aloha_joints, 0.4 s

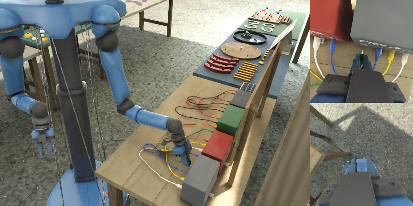R joints -29 -31 139 -12 -88 28, 310 -138 118, 40 0 -91, -1 -100 0, 30. L joints 38 11 91 -3 -80 8, 478 537 64, 27 28 -92, 72 -70 0, 12. Torso joints 773. Base. Camera 1329 99 1079, -79 23 -57, 26 96 4
[0.655, 0.194, 1.593, -0.060, -1.389, 0.143, 0.13, -0.514, -0.534, 2.431, -0.204, -1.532, 0.492, 0.32, 0.773, 0.000, 0.000, 0.000]

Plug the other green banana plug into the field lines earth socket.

[0.658, 0.206, 1.569, -0.056, -1.378, 0.132, 0.00, -0.515, -0.533, 2.430, -0.205, -1.533, 0.493, 0.32, 0.773, 0.000, 0.000, 0.000]
